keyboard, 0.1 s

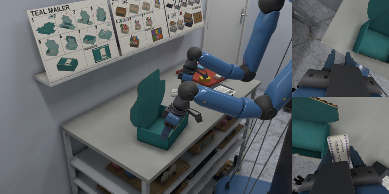R 194 702 1339, -21 98 4, 14 -1 99, 57. L 81 685 945, -33 94 12, 34 0 94, 34. Base. Camera 840, 0 48 88, 100 0 0

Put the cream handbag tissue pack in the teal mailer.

R> a12 s21 e2 x10
